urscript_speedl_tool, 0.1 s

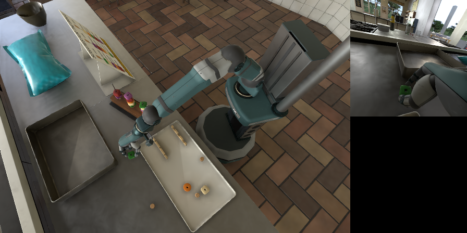R -206 762 187, 0 90 -44, -100 0 -1, 16, tips 16 25 124, 15 68 125, 6 43 68. Camera 810, -1 90 44, 100 1 0

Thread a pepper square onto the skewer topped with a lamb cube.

speedl(in_tool([-0.099, 0.055, -0.179, -0.14, 0.01, 0.23]), a=5)
rq_move(252)
set_thumb([0.000, 0.000, 0.000])
set_index([0.000, 0.000, 0.000])
set_middle([0.000, 0.000, -0.017])
